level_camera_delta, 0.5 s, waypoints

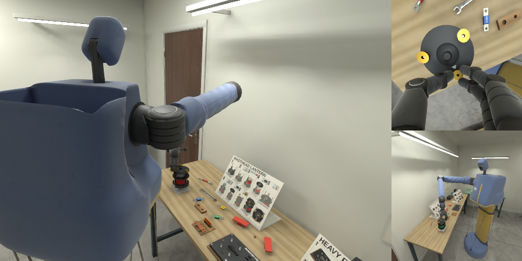R -124 752 1397, 0 100 -5, 3 -5 -100, 10, tips 0 -18 175, 15 15 177, -15 14 177. Base. Camera 1780, 1 32 95, 100 -3 0

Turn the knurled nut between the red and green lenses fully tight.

R502502498499588500490t500521491i500483494m500484494 B500500500
